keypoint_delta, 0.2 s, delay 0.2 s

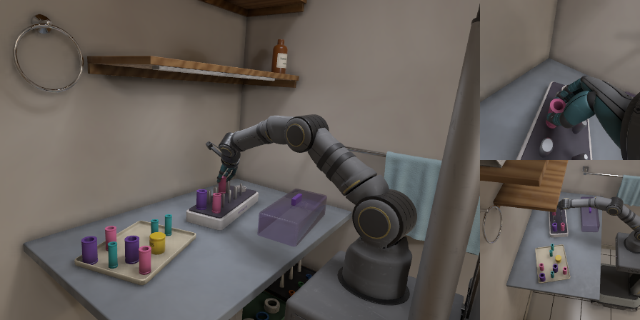R -45 352 1159, -42 87 25, 58 4 82, 22, tips 13 20 104, 17 53 106, 3 56 105. Base. Camera 466, 1 23 97, 100 -6 0

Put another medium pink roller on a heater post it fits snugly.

R500515501498499496503499503t500498500i500501500m500503500 B500500500
